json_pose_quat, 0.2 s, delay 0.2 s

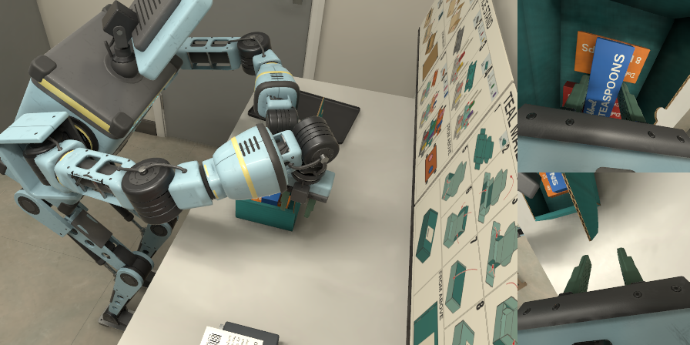R 637 -206 183, -9 11 -99, 100 -2 -9, 42. L 552 -7 43, 0 0 -100, -100 2 0, 44. Base. Camera 702 -868 893, -17 71 -68, 96 26 4
{"right": {"position": [0.637, -0.206, 0.183], "rotation": [0.072, -0.713, -0.698, -0.006], "gripper": 0.042}, "left": {"position": [0.552, -0.007, 0.043], "rotation": [0.000, -0.701, 0.714, 0.002], "gripper": 0.044}, "base": [0.000, 0.000, 0.000]}

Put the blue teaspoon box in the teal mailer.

{"left": {"position": [0.551, -0.008, 0.034], "rotation": [0.001, -0.701, 0.714, 0.003], "gripper": 0.055}}
